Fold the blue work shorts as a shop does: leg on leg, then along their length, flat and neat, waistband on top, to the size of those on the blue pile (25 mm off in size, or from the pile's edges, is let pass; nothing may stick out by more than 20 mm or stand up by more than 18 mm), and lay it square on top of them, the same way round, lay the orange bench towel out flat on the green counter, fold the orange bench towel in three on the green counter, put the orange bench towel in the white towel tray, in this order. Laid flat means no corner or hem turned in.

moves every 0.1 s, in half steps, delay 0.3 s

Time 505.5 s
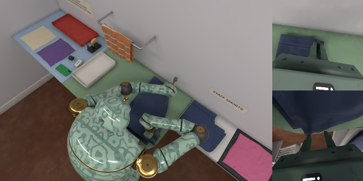C559 R531778320535590473562500578043e579712312 L564774417521579558573527437009e480729390

R499498499500500500500
hold
R500500500
R500502500
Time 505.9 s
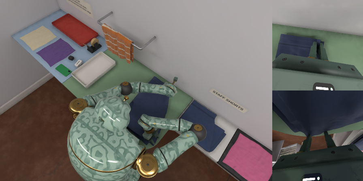C559 R530780319535589472563500578043e578713313 L564774417521579558573527437009e480729390

R499504499
R499504499
R500504500
hold
hold
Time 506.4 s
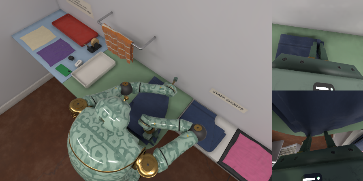C559 R530780319535589472563500578043e578714313 L564774417521579558573527437009e480729390

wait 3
R499498499
R497490500
R497490503
R493494505
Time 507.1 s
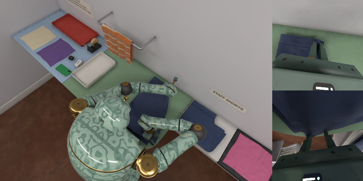C559 R530780319535589472563500578043e578714313 L564774417521579558573527437009e480729390

R492498506500502500500
R492502506
R494508503
R497512500
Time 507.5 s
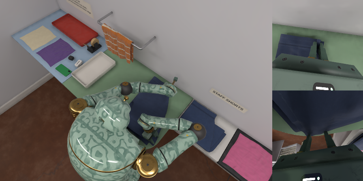C559 R529779320535589471563500578043e577713314 L564774417521579558573527437009e480729390

R497508500
hold
R500504500
hold
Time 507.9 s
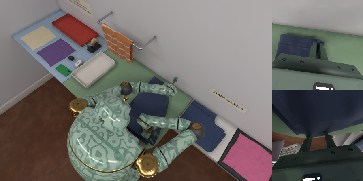C559 R528780321535589471563500577043e576714315 L564773417521579558573527437009e480729390

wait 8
R500502500500500500497
R501504501
R501504501500500500497
R501504501
R503504500501500501497
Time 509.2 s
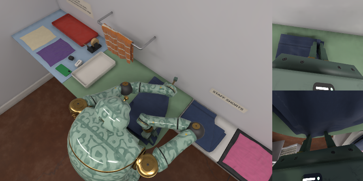C559 R528780321535589471563500577041e576714316 L564774417521579558573527437009e480729390

R503504503
R503504503500500500497
hold
R504504501500500500497
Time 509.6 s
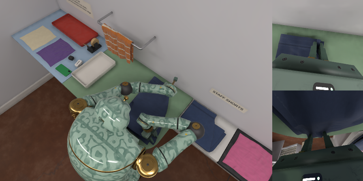C559 R529780321535589472563500577035e577714315 L564774417521579558573527437009e480729390

hold
R504504501500500500497
hold
R501504501500498500497
